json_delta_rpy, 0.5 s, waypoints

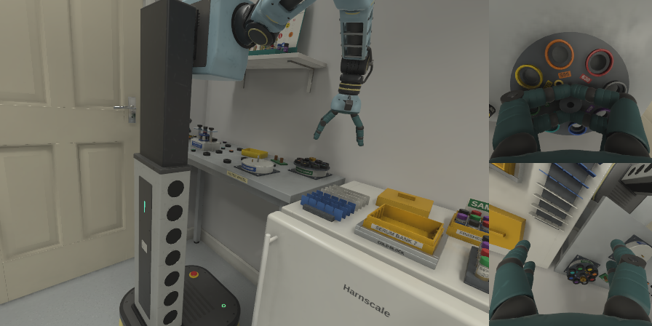R 276 -414 1052, 14 9 -99, -51 86 1, 112, tips 19 -66 131, 19 66 131, -19 66 131, -19 -66 131. L 304 608 864, 0 0 -100, -99 -13 0, 0, tips 19 5 108, 19 -6 107, -19 -4 106, -19 3 106. Base. Camera -471 -755 1130, 69 68 -25, 72 -68 11

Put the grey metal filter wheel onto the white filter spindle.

{"right": {"position": {"x": -1.0, "y": -0.8, "z": -0.1}, "rotation": {"roll": 0.6, "pitch": -0.3, "yaw": 0.0}, "thumb": {"thumb_x": 0.0, "thumb_y": 0.1, "thumb_z": 0.0}, "index": {"index_x": 0.0, "index_y": -0.1, "index_z": 0.0}, "middle": {"middle_x": 0.0, "middle_y": -0.1, "middle_z": 0.0}, "ring": {"ring_x": 0.0, "ring_y": 0.1, "ring_z": 0.0}}, "left": {"position": {"x": 57.6, "y": -41.0, "z": 90.0}, "rotation": {"roll": 2.4, "pitch": 0.4, "yaw": -25.8}, "thumb": {"thumb_x": 0.0, "thumb_y": -8.5, "thumb_z": -6.7}, "index": {"index_x": 0.0, "index_y": 13.1, "index_z": -9.9}, "middle": {"middle_x": 0.0, "middle_y": 10.5, "middle_z": -8.5}, "ring": {"ring_x": 0.0, "ring_y": -9.7, "ring_z": -7.5}}, "base": {"forward": 0.5, "left": -0.2, "turn_left": 0.0}}
